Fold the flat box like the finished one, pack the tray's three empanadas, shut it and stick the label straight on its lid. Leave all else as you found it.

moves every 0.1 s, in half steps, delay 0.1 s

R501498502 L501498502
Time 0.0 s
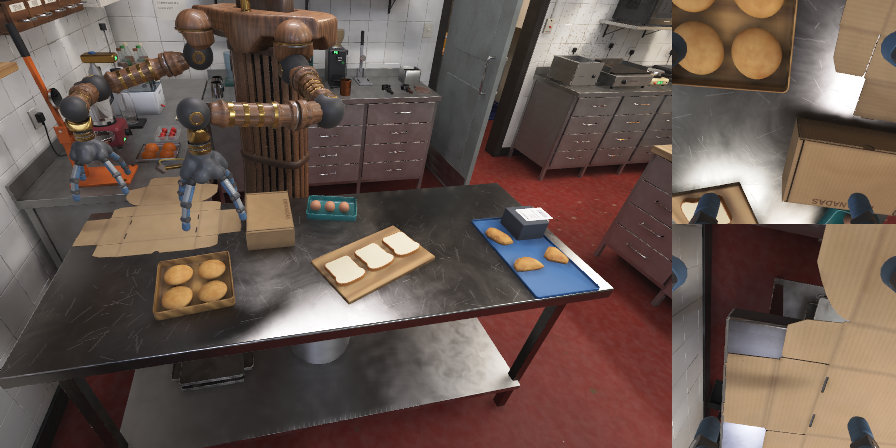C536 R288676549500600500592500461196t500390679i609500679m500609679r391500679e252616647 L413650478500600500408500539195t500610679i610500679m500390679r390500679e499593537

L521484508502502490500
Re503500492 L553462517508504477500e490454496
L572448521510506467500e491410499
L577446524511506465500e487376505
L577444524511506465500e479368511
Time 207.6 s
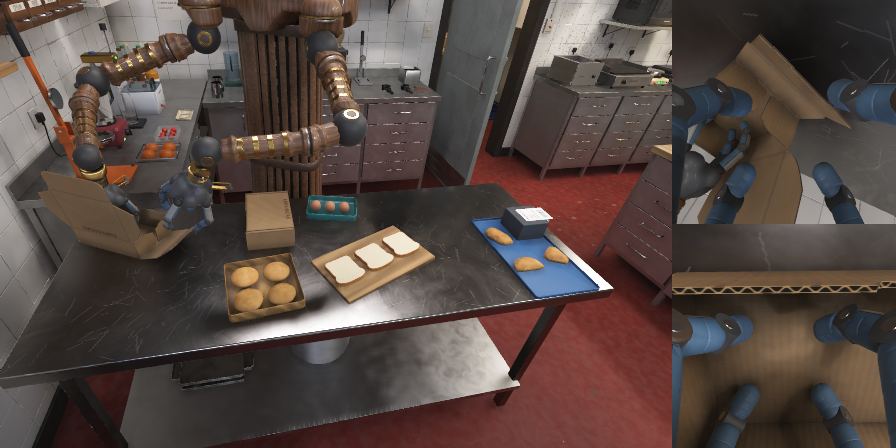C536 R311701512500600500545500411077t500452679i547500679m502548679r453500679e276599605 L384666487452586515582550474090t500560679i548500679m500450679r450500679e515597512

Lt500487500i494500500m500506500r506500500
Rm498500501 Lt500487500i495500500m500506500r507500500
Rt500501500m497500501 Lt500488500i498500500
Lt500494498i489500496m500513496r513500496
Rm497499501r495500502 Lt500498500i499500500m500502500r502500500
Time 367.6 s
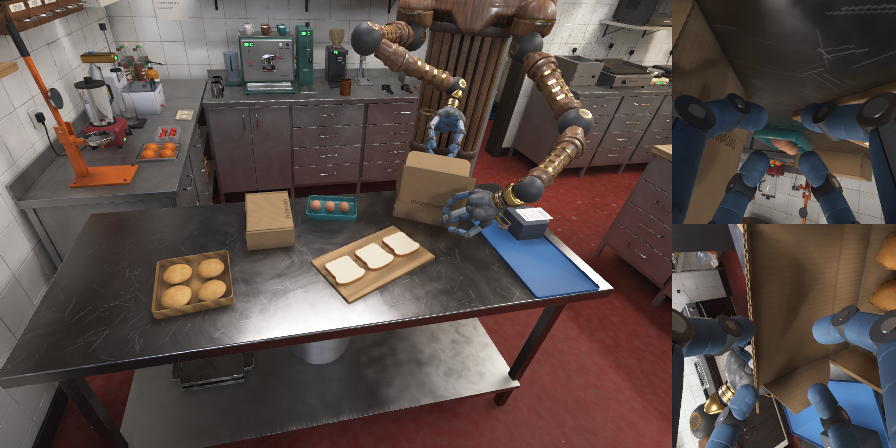C536 R607637568476562426581555520075t500453679i547500679m500547679r452500679e530551611 L613680513440570539524562425047t500534679i533500679m500467679r467500679e721605565

R426484514520484485500t500495500i505500500m500505500r495500500e390428608 L560466492499518503500t500507500i507500500m500492500r493500500e496482491
R419492509521482487500i504500500m500504500e398426622 L539474501499520503500t500510500i511500500m500489500r489500500e481482491
R418494507522482486500t500495500i505500500m500505500r495500500e405440630 L534476503497522503500t500504500i505500500m500495500r495500500
R415494506523482483500e417444636 L538476501495522504500t500506500i507500500m500493500r493500500
R411494505522480484500t500497500i503500500m500503500r497500500e438440631 L540476502498522505500t500502500m500497500
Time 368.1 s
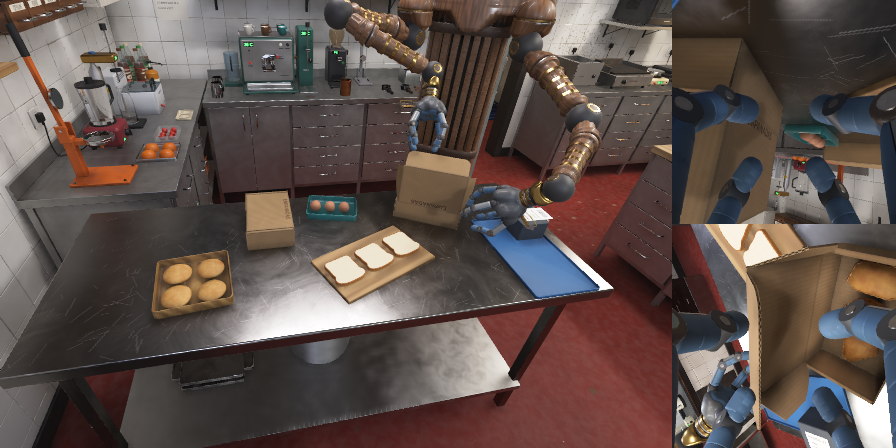C536 R589634571493578438582540541087t500447679i553500679m500553679r447500679e504534640 L630671510445568547509561421068t500544679i543500679m500457679r457500679e725600563

R413494505522480484500t500497500i503500500m500503500r497500500e464432613 L538476503498522505500t500508500i509500500m500492500r491500500
R415496504522480484500t500498500e488426590 L536476504497522503500t500502500i502500500m500498500r498500500
R426496501520482485500t500497500i503500500m500503500r497500500 L532478504497520503500t500506500i506500500m500494500r494500500
R440498497516486487500e502468534 L526482504497516503500t500509500i509500500m500490500r491500500
R448500496513488490500t500499500i501500500m500501500e481516528 L523486503499514503500t500501500i501500500m500499500r499500500
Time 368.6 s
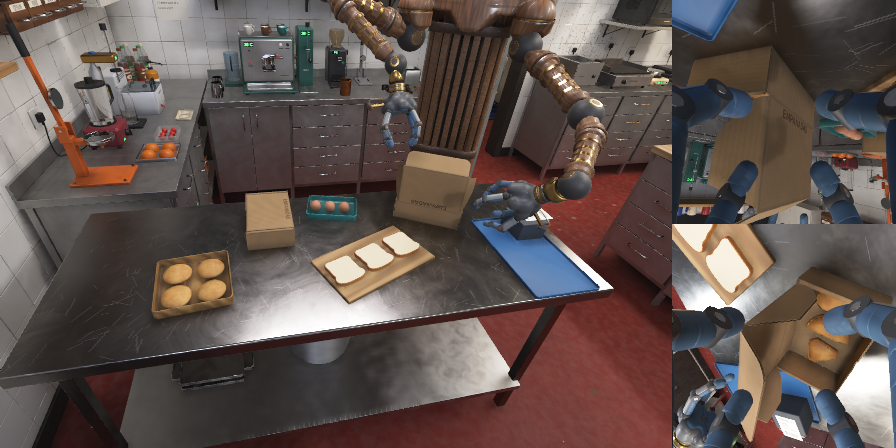C536 R567634573515588456577518562095t500442679i557500679m500557679r443500679e495515668 L640665510452568556490559420079t500549679i549500679m500451679r451500679e724596562

R452506494515484489500t500499500i502500500m500502500r498500500e458566529 L521488504499514503500t500503500i504500500m500496500r496500500
R456512493516482487500e454596520 L517488508499514503500t500505500i505500500m500495500r495500500
R462518488517478484500e460606504 L514488512499514503500
R471526484516476482500e473608483 L512490512497514503500t500504500
R480532478518474481500 L510494513497514503500
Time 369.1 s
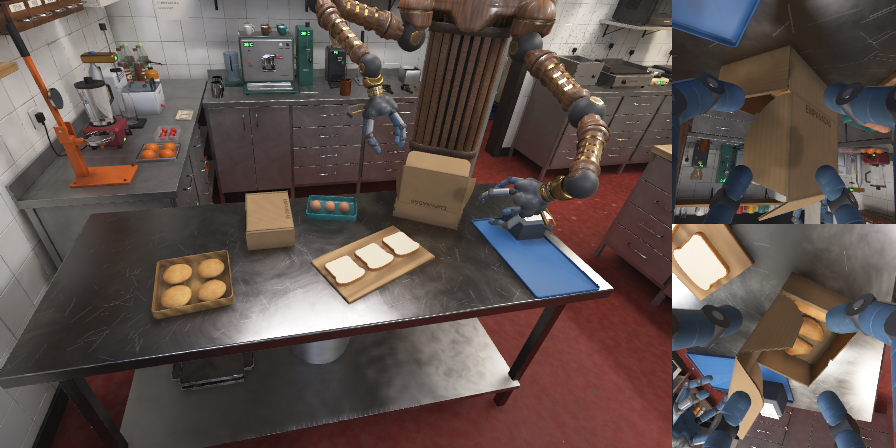C536 R555636571532591473567499575099t500441679i560500679m500560679r440500679e486531675 L646662512457567561477557421097t500559679i558500679m500442679r442500679e723594561

R485534476516472482500 L511496515499514503500
R485534476516474482500 L508496514499512503500
R485534474517474484500e517598434 L506494515500512504500
R485536474517474484500e529584425 L507494517500512504500
R485538476516474482500 L507496517500512504500
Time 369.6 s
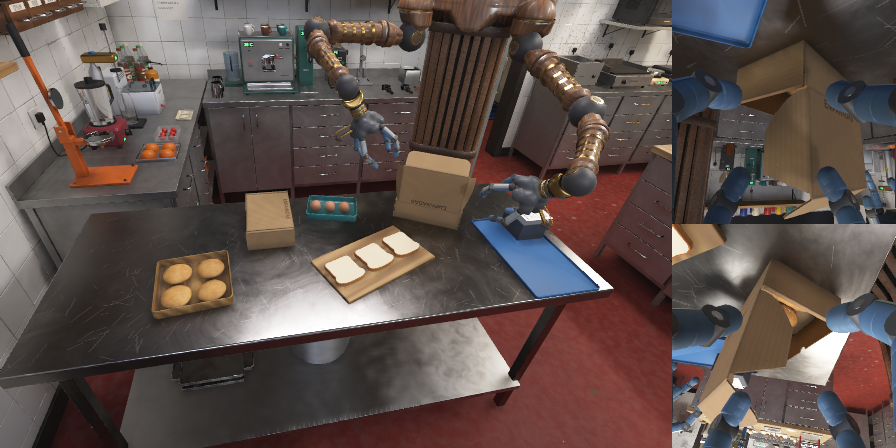C536 R550645564552585499543475587100t500441679i560500679m500560679r440500679e485559664 L648661515463567564466555424099t500559679i559500679m500441679r441500679e723594561

R485536476517474484500 L509496516499514503500
R485534476517474484500 L508494514499514503500
R487532475515474485500 L506494515500512504500
R489530479514478487500 L505496513500510504500
R490528481512480488500 L507496512499510503500
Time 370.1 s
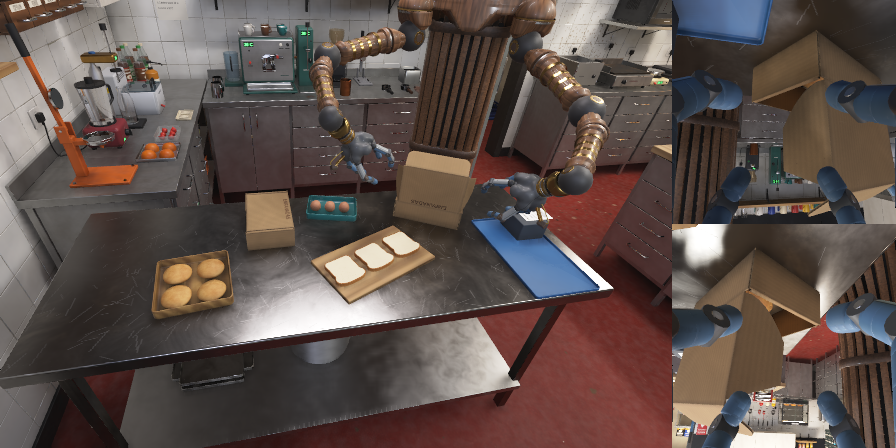C536 R545655558564572527514455588100t500441679i560500679m500560679r440500679e499577641 L650660518468566568455552428099t500559679i559500679m500440679r441500679e723594561

R493518490508486492500 L505494511
R499506498504494498500
hold
hold
R507500501 L493500505
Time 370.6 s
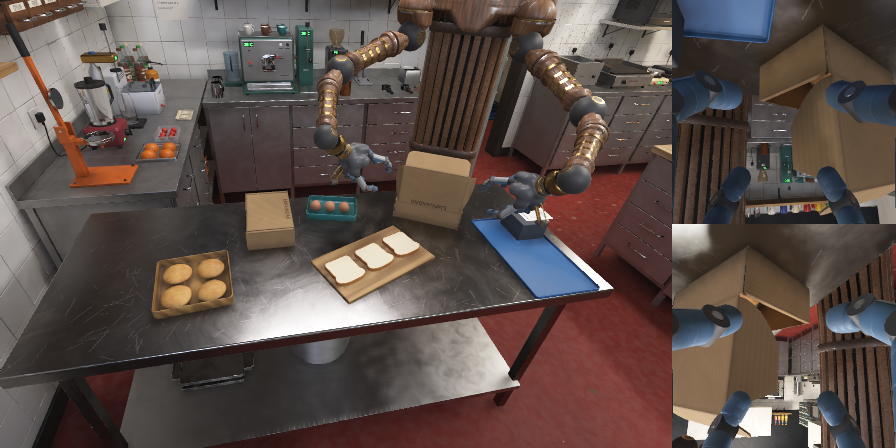C536 R544659555565566538502449586100t500441679i560500679m500560679r440500679e510583630 L651659520471566569451551430099t500559679i559500679m500440679r441500679e724594561

R542502491501500502500e524500475 L455502517500502500500
R576504485501502502500e526500474 L422502531500504500500e447504492
R570504501492502506500 L437504542491502504500e492504497
R546504522480502509500e458500549 L471502545479500507500
R534500538471502508500e441512571 L495500550472500510500
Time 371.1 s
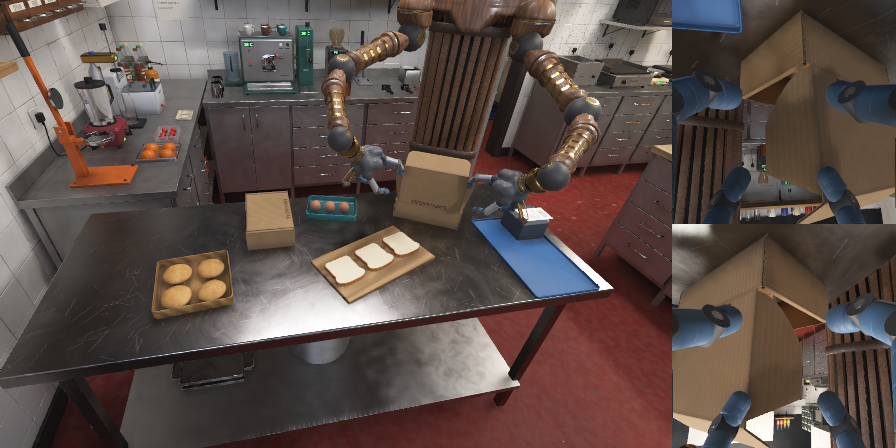C536 R556661553564568537503450587100t500441679i560500679m500560679r440500679e510582629 L638661525472568568449549430099t500559679i559500679m500440679r441500679e721594561

R528498545467500510500e442506577 L505498552468500512500
R536500528473500507500e465500550 L489502546474498511500
R553504501483500505500 L463504535484498509500
R563510489486500504500 L445510530489500505500
R564512488484500504500e509506490 L442512531487500505500r499499500
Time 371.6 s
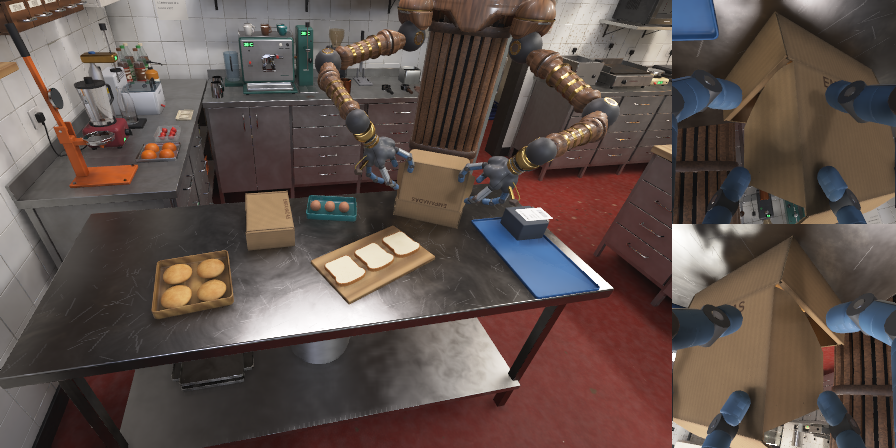C536 R567662560558580519507473596100t500441679i560500679m500560679r440500679e498582644 L633662537465579550446527420099t500559679i559500679m500440679r441501679e739597566

R547514504479500507500e493496509 L462512534480500509500
R525514522470500511500m499499500 L494512533470500511500
R513514529463502511500 L509514531464500513500r499498500e561514531
R509516531463500511500r500502500 L511518530464500513500m498501500e560514533
R507522525463500511500 L510522524464498513500e552522534
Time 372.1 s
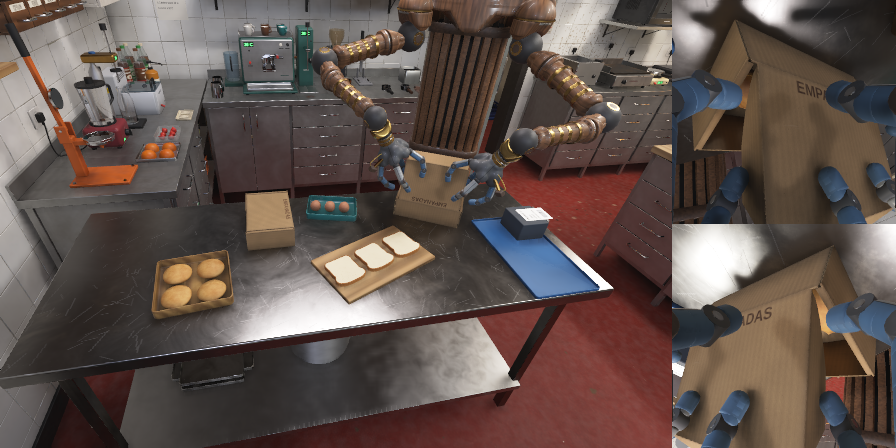C536 R577667560551586499508496600101t500441679i560500679m501561679r440499679e493580651 L626666543459586531444504417100t500559679i559500679m501439679r440501679e747601571

R505526517466500512500m499498499 L507526517464498513500m498502500e549526538
R506524515466500512500 L504524516466500512500
R505524517464500513500m498498499r501502500 L507524517466500512500r501498500
R489516520475500508500m498498500 L521516508475500508500
R464504522490500502500r501503500 L542504495m499502500
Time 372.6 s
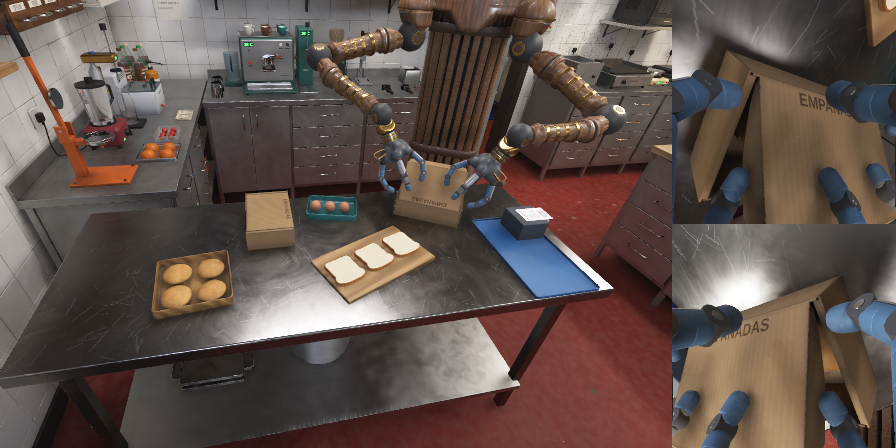C536 R578673564541586470506531595100t500441679i560500679m500560678r440499679e487580664 L627673547448586502446469421100t500559679i559500679m500440679r439500679e762608582

R447500523 L552500484498500501500
R446500521m500499500e485486537 L555500481m500501500r502498500
R462500514m501501500 L540500487m501500500
Lm501499500
R499500503
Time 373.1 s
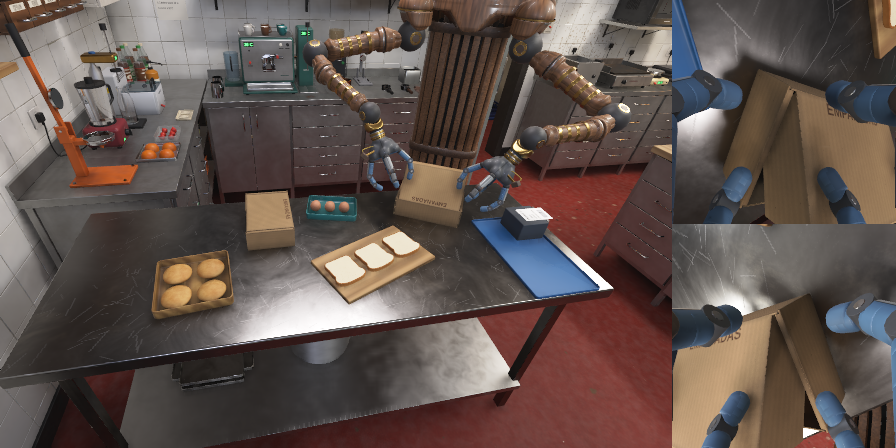C536 R566674569540585466506535593099t500441679i560500679m499558678r440500679e483579675 L639673544447584498447465423099t500559679i559500679m499441679r440500679e771608590

hold
R499498503r502503500
R476490521503504501500r502503501
R447476544507508501500i499500500 Lr502499500
R459468546512516502500r501501500 L502498504
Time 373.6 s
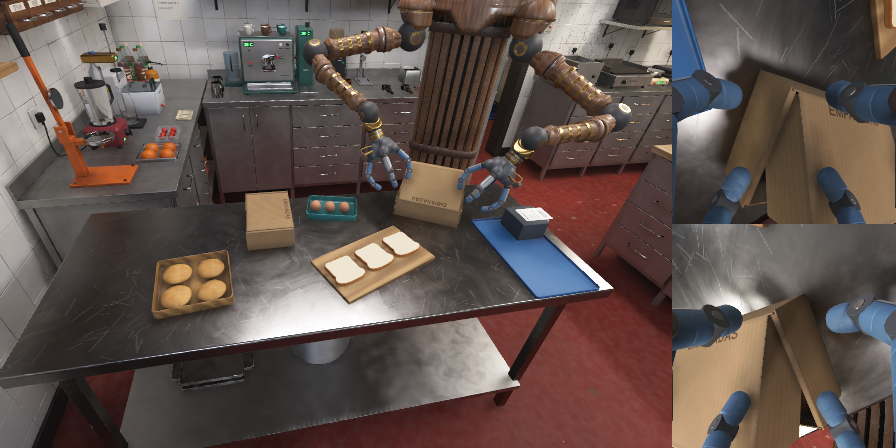C536 R564673570540585466507534594099t500441679i560500679m500559678r440500679e482578677 L639674544447585498447465423099t500559679i559500679m500441679r440500679e771607590

R497468534512526503500t500501500m500499500r501499499
R523470523513532505500e500462480
R534470518513534505500i499500500r501498500 Lr500498500
R536472517513532505500t500502500i497500500m500497500r504499500
R534472518513532505500t500501500i499500500m500500501r500499500 Lr500498500
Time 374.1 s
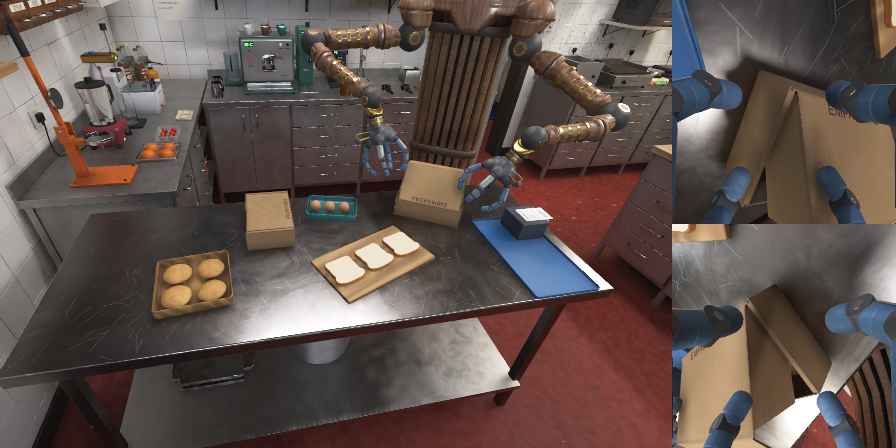C536 R562665579529590467530524592098t500441679i559500679m500559678r442501679e480568680 L640674544447585498447465423099t500559679i559500679m500441679r441501679e771608590

R532470519511534506500m500499500
R533470521511534506500t500501500i499500500r499500500 Lr500497500
R534472518513532505500m500499500
R536474517513532505500r501500500
R544476512513534505500 Lr499497500
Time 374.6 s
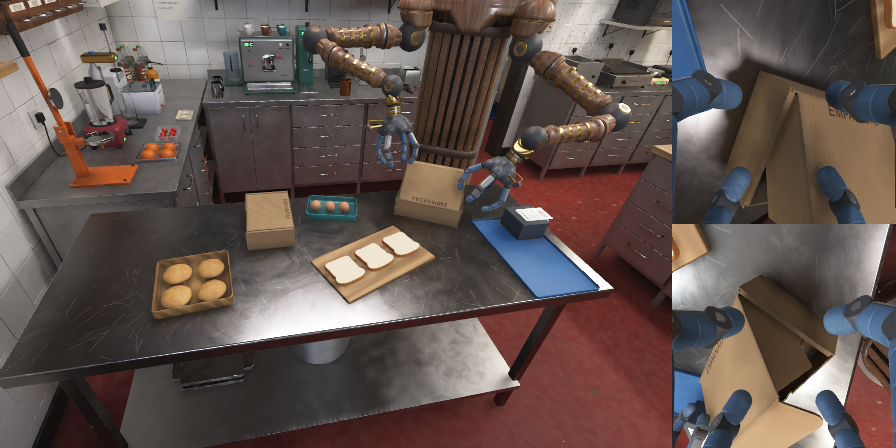C536 R570657584514595471557516581095t500443679i557500679m500557679r443500679e483565670 L640674544447585498447465423099t500559679i559500679m500441679r441500679e772608589

R555482507513534505500
R575494496515532504500e552502393
R591504485515532504500e574508373
R602508478513532505500 Lr498498500
R604510478513530505500
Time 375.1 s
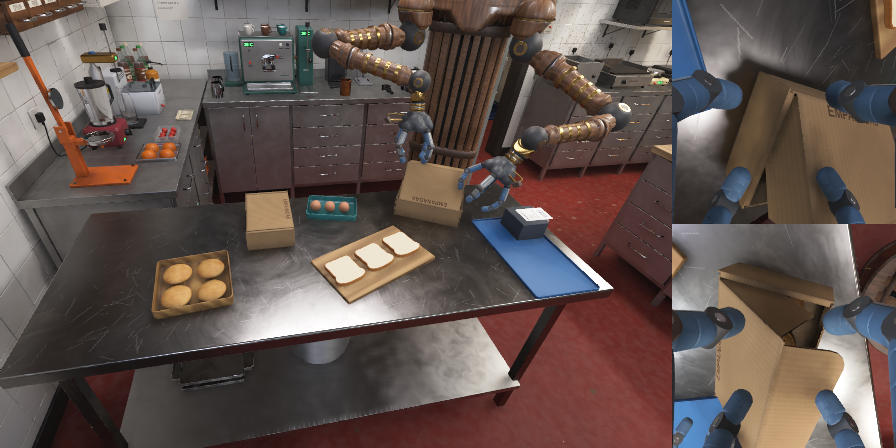C536 R588654584502598482580510560094t500443679i557500679m500557679r443500679e496564644 L640673544447585498447465423099t500559679i559500679m500441679r441500679e771607590

R584532484510524502500
R559562490505516502500 L500498504t500499500m500501500r500499500
R527554497503508501500e537532469 L525492492504500498500r502500500
R507522501e513510490 L557486471511498495500i499500500r501501500
R499504503m499499500r500501500 L551488461520490496500t500495500i495500500m500505500r505501500
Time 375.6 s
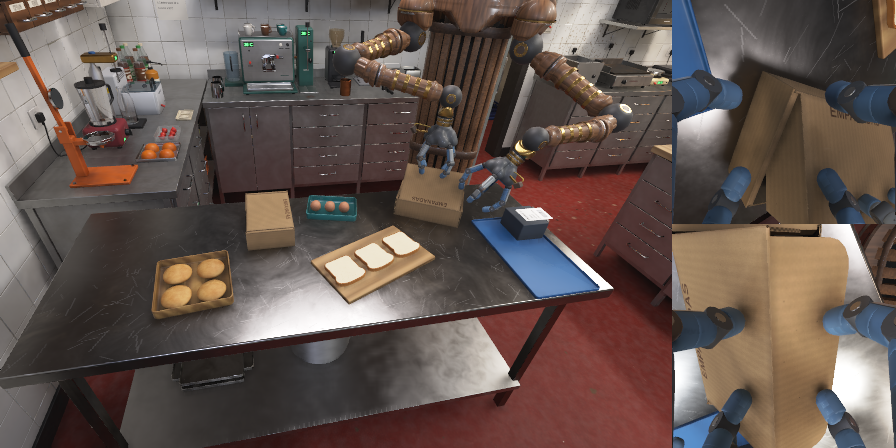C536 R608665580495599490590508543095t500443679i557500679m501557679r443499679e515573622 L642673543447585499447467422098t500559679i559500679m500441679r440499679e773607590

L513498464524482496500t500495500m500505500r506501500
Rr500502500 L485504465526478495500t500495500i495500500m500505500
L477506466526478495500t500495500i494500500m500506500r505500500e452494459
L476504469524478496500t500495500m500505500r505500500
Rm498499500r500502501 L477502471522476495500t500494500i494500500m500506500r506500500
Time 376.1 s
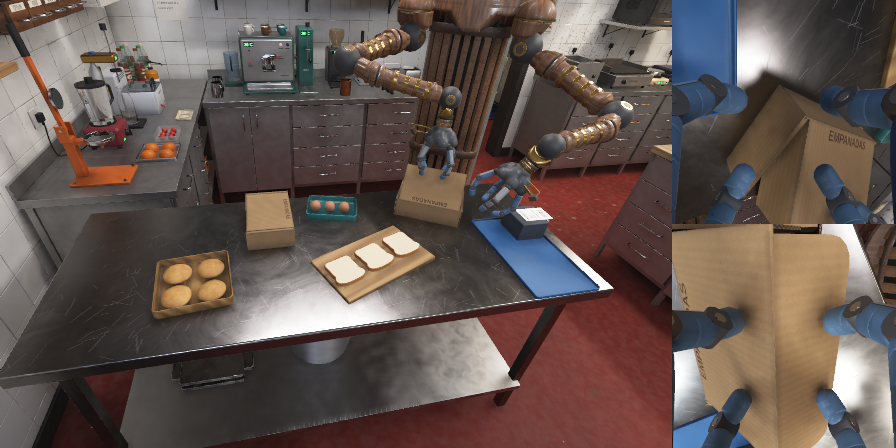C536 R608665580496599490590508544095t500443679i557500679m501557679r443499679e515573623 L646673532450586511460488409086t500553679i553500679m500447679r446500679e767604584

Rr500502501 L475504472524476496500t500495500i491500500m500505500r510500500
Rm498498500 L474504470524476496500t500494500i494500500m500506500r511500500
Rr500503500 L474504470524476496500t500490500i491500500m500510500r512500500
L476504469524478496500t500494500m500511500r505500500e448498470
L471506473524478496500t500491500i490500500m500512500r505500500e447498473
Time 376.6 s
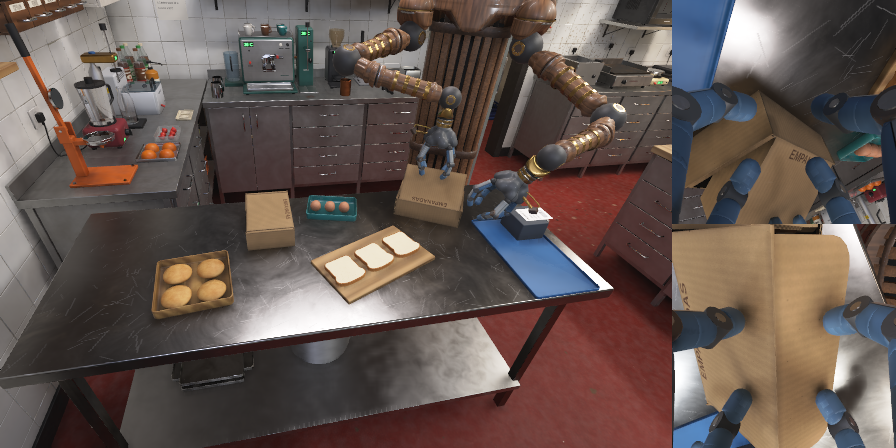C536 R608665580496599490590508543095t500443679i557500679m500557679r443499679e515573623 L640675523449584520482513403067t500543679i543500679m500456679r459500679e755604576

L464508476523476497500t500494500i494500500m500506500r505500500e443502474
L448514485523476497500i495500500m500506500
L431520497523478497500t500494500i495500500m500506500r505500500
Rm498498499r501502500 L416526512520482496500t500495500i495500500r505500500e422516479
L408528524516484497500t500495500i495500500m500505500r505500500e422516481
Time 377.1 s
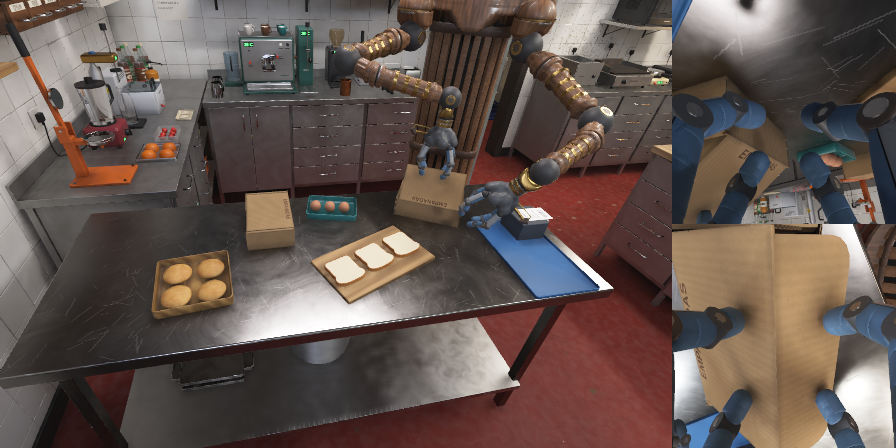C536 R608665580496599490590508543094t500443679i557500679m500557679r443500679e515573623 L627678518446579529503536407045t500533679i534500679m500468679r466500679e739606570

L406530529514486498500t500497500i495500500r505500500e421520488
L406532529514486498500t500496499i495500498m500506498r505500498e418522491
Rm499498500 L406530529512486497500t500499500i499500500m500502500r501500500e417520494
L408530528512486497500t500498499i497500499m500503499r503500499e413520496
Rm500498500 L408530528514486498500t500495498i492500497m500508497r508500497e411520501
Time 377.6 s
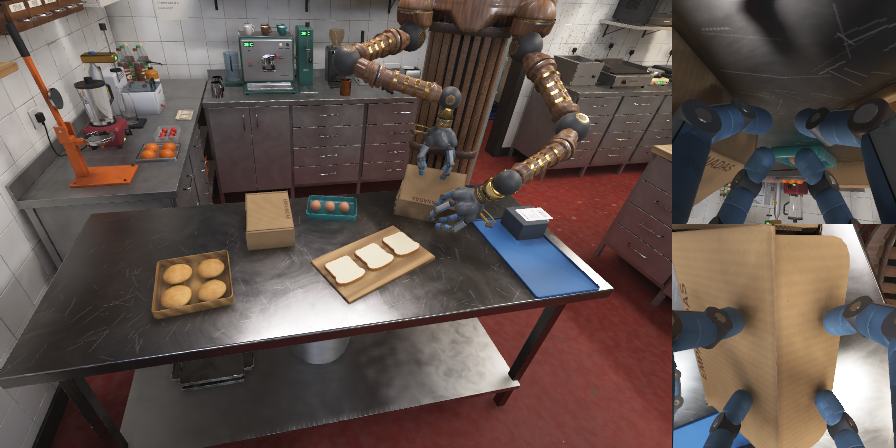C536 R608665580496599490590508544094t500443679i557500679m499556678r443501679e515573623 L601687525445576534517551415031t500526679i527500678m500475678r473500678e718611567

R499500503500502500500 L409530530514486498500t500499500i498500500m501500500r502500500e411520505
L428522535509490501500t500498499i497500499m500504498r503500499e436516508
Rr502500499 L456514540504494500500t500502501i504500502m500496502r496500502
L480506541t500501501i502500501r498500501
Rm500498500 L490504543
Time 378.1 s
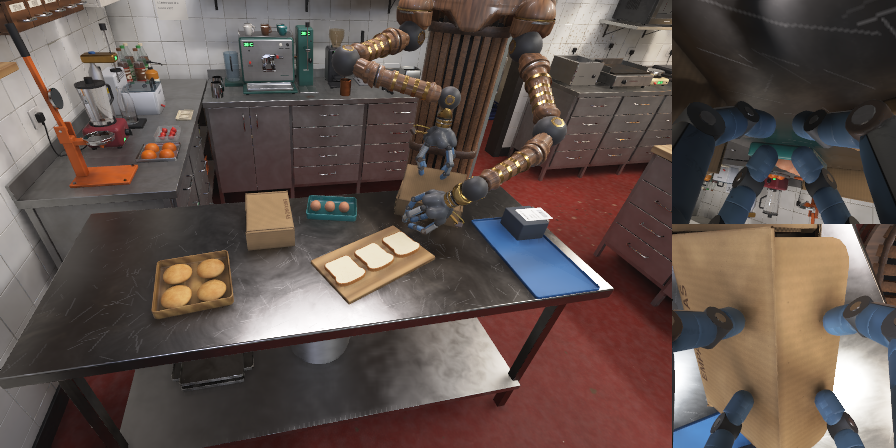C536 R607665580496599490590508543094t500443679i557500679m499557679r443502679e515573623 L579695533442573537526560424026t500524678i523500677m500479677r476500677e702615568

Rr501499500 L495502530i500500501r500500501
Rm501499500
hold
L501498502
hold
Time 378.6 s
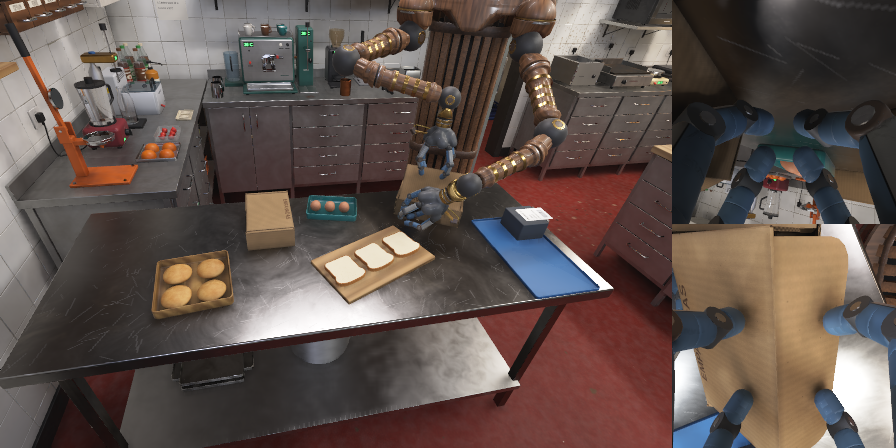C536 R607665580496599490590508543093t500443679i557500679m500556679r444500679e515573623 L578695539442573537526559424030t500525679i525500679m500476679r475500679e704617569

R498508496493500503500
R495524489483500507500m500500501r499500500
R496532484483500507500
R494532481491500504500
R494532485491500504500
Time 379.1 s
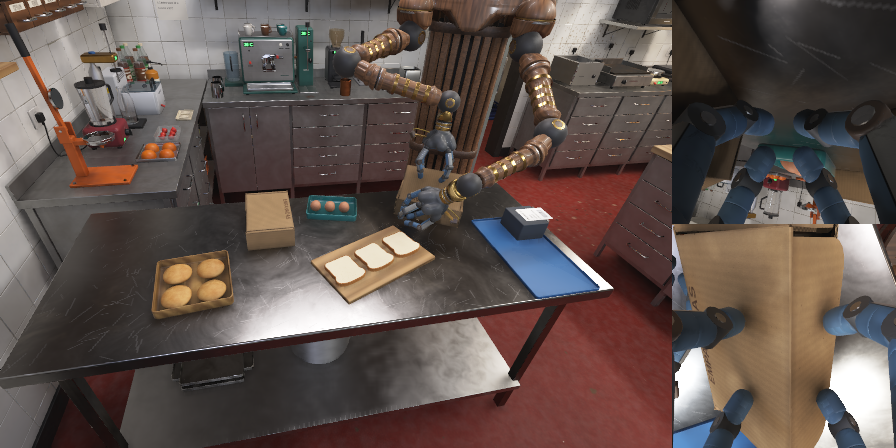C536 R606670577493598482590514542095t500443679i557500679m501557679r444500679e516575622 L578695539442573537526559424030t500525679i525500679m500476679r475500679e704617569

R498534496484500504500m498498499
R502524504486500504500
R502510504493500503500m497497499
R501504502r501501501 Li501500500
R500502500m496497499
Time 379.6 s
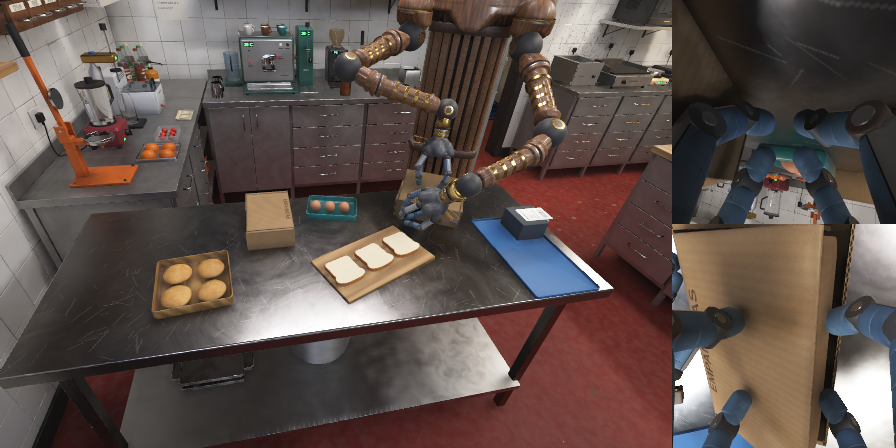C536 R606676576491596473589520541095t500443679i558501679m502558679r442499678e517579622 L578695539442573537526559424030t500525679i524501679m500476679r475500679e703617569

Ri498498500
Rm496496499
R502508504510500498500 Li502499500
R504514509522500495500m496496499r502501500
R504522516525500493500
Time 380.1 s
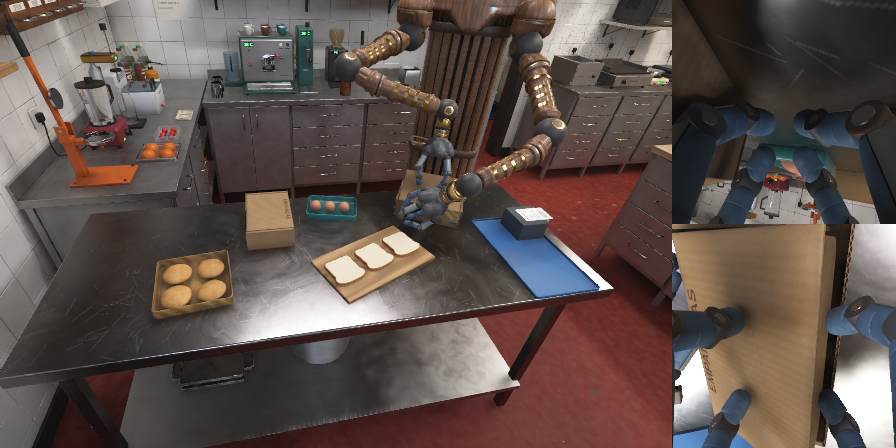C536 R606677576491596475589519541095t500443679i558500679m501558679r443499679e517580622 L578695539442573537526559424030t500525679i524501679m500476679r475500679e703617569

R505528517521500493500m496495500r503503501
R505530517516500496500i497498500r505504500 Li502499501
R504528516510500498500i499499500r506505500
R502524510506500499500i500501500e509514496
R501522506505500502500i501501500m501502502r505505500e509506492
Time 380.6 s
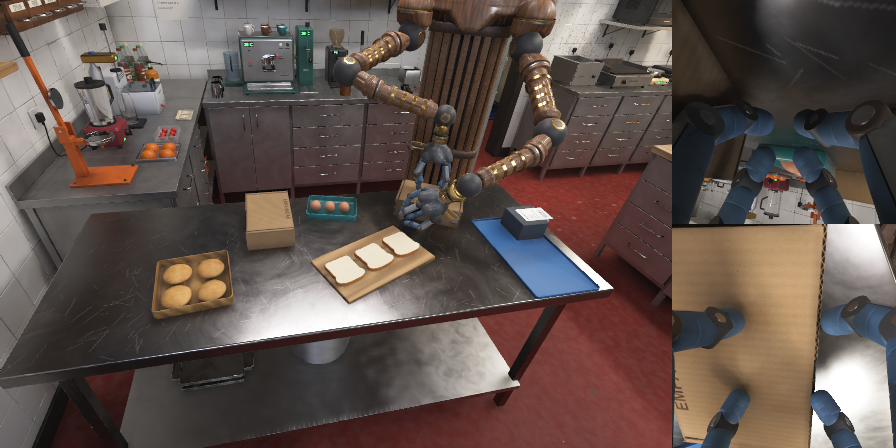C536 R607682579498599489590507543090t500443679i555499679m496552677r442498679e516584624 L578695539442573537526559424030t500525679i525500679m500476679r475500679e703617569

Ri501501500m502504503
Rm503506504
R497516503t500502500m504508504r500500499 Li502498501
R497484503m505509505 L504492485
R497440503t500502500m506510505r498498500 L512480462t500501500i503498501m500499500r499500500e483482492
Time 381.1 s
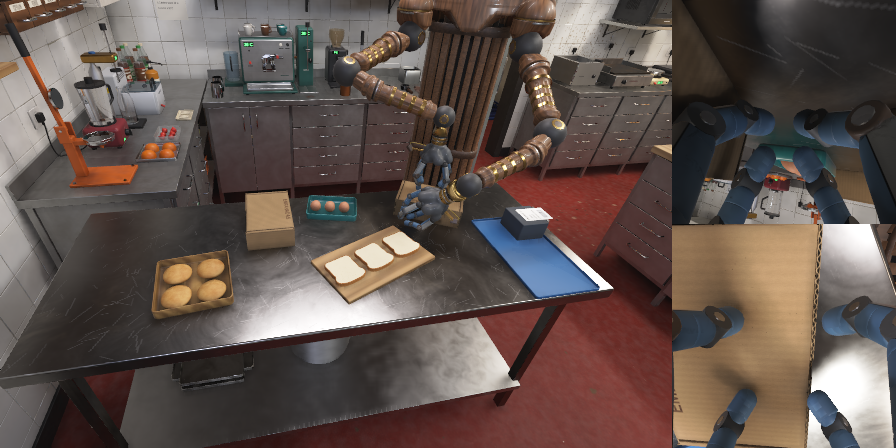C536 R608683580499600491590505544089t500442679i556500679m495550676r446503679e516584624 L578695539442573537526559424030t500525679i525500679m500476679r475500679e703617569

R489418505499498503500m503504501r497498500 L532464454498496496500t500502500i502500500m500497500r498500500e507468486
R469428509500496500500t500499500m501499499 L558450462496492491500t500501500i500501499m500499500r499500500e538462482
R453450513502494499500i501500500r498499500 L577442476496490486500t500505500i503501499m500495500r495500500e565456483
R445468513501494497500 L582440484496488484500t500501500i500501500m500499500r499500500e572450485
R440480513500494496500t500498500i502500500m500501499r498499500 L584442488495486483500t500506500i506501500m500494500r494500500e571446487
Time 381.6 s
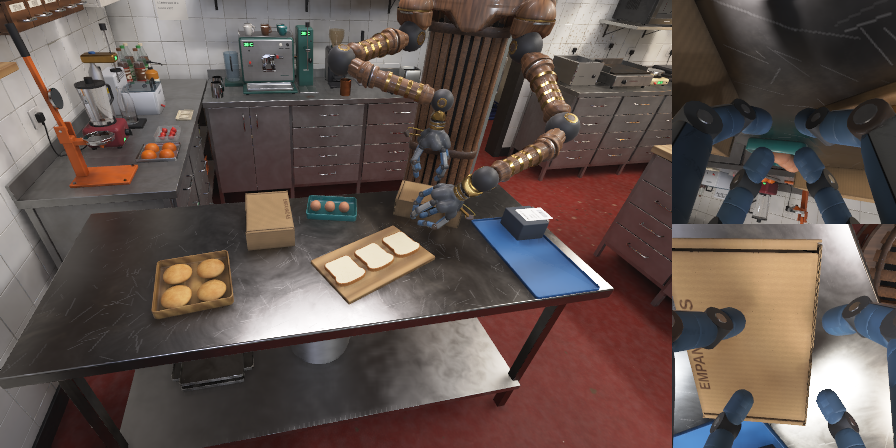C536 R601667581498600491589505546095t500443679i556500679m500558680r444501679e509573628 L590685529445577533533556424034t500527679i527499679m500473679r473500679e713608565

R439482511500492496500t500499500i501500500m500500499r499500500 L586442487497486482500t500501500i501500500m500498500r499500500e568444491
R439480509501492497500t500498500i502500500m500502499r498500500 L586442487497488482500t500506500i506500500m500493500r494500500e562440493
R439480511501492497500t500499500m500501500 L586442487497488482500t500501500i501500500m500499500r499500500e557438495
R437480511503492497500t500498500i502500500m500502500r498500500 L588444493496486480500t500506500i507500500m500494500r494500500
R434482513503492497500t500499500 L591450500497484477500t500502500i502500500m500499500r499500500
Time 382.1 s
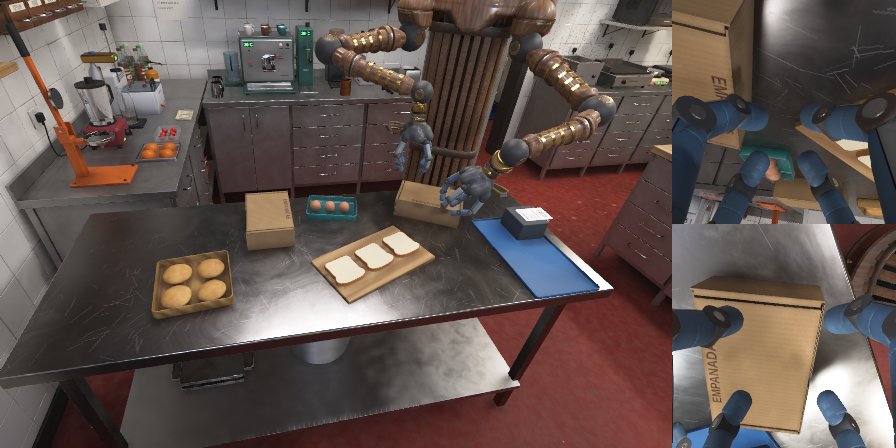C536 R584661583503600492585502552098t500441679i558500679m500559679r442500679e496568644 L614670525454586521552545428046t500533679i532500679m500467679r468500679e735592563

R432484514500494496500t500498500i502500500m500502500r497500500 L593458508497482477500t500506500i507500500m500494500r493500500e553434506
R429486513500494496500t500499500r499500500 L595464518496482476500t500502500i501500500m500498500r498500500
R427488514500492496500t500497500i503500500m500503500r497500500e473488559 L596470526493482475500t500505500i506500500m500493500r493500500
R427490514500492496500t500499500i501500500m500501500r499500500 L596476531495480472500t500502500i501500500m500498500r499500500
R427488514501492497500t500497500i503500500m500503500r497500500 L596478531495478472500t500506500i506500500m500494500r494500500
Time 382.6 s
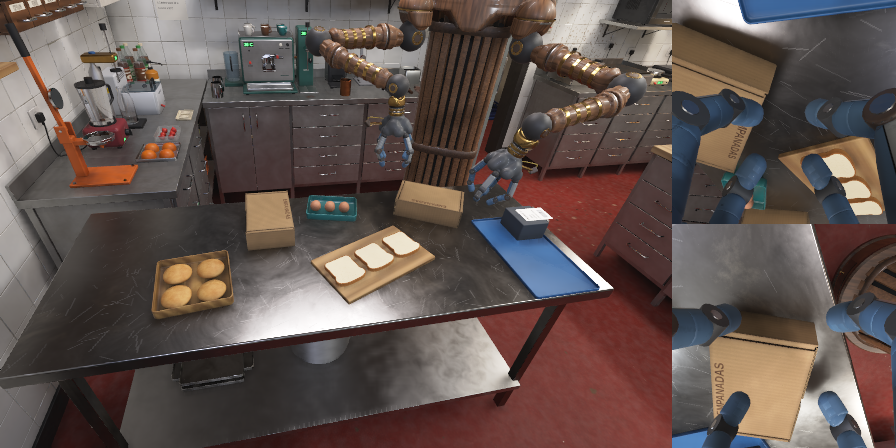C536 R565657587508599493581498559102t500439679i561500679m500561679r440500679e486564662 L641660527471595510572528437057t500539679i538500679m500462679r462500679e753573567

R427488512501492497500t500499500i501500500m500501500r499500500 L597480533495478472500t500502500i501500500m500499500r499500500
R427490512500492496500t500497500i503500500m500503500r497500500e481494552 L597480533495480472500t500505500i507500500m500494500r493500500e529436518
R427490514500492496500e484494548 L594482532495480472500t500509500i511500500m500490500r489500500e522432517
R450492510 L564486523498486479500t500514500i516500500m500484500r484500500
R481496506 L525494509t500517500i518500500m500482500r482500500
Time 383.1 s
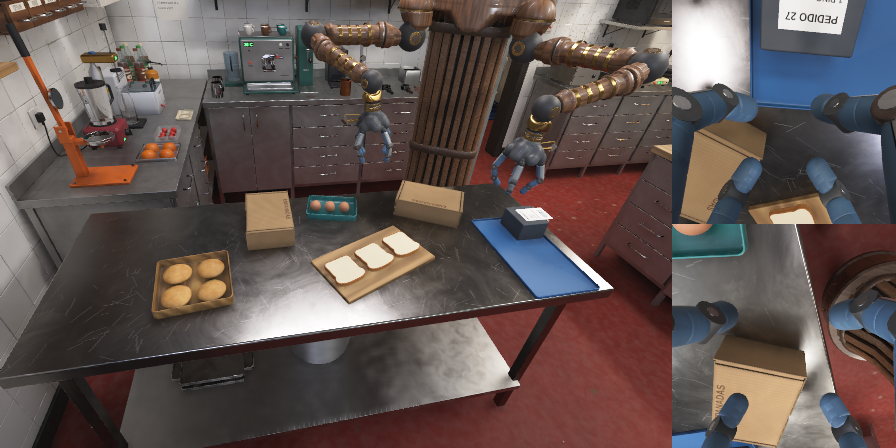C536 R544654590512599495576494565108t500436679i563500679m500563679r437500679e480562680 L668654536496600500588504453072t500546679i545500679m500455679r455500679e765556573

L504500500t500514500i514500500m500485500r486500500
Lt500508500
hold
hold
hold
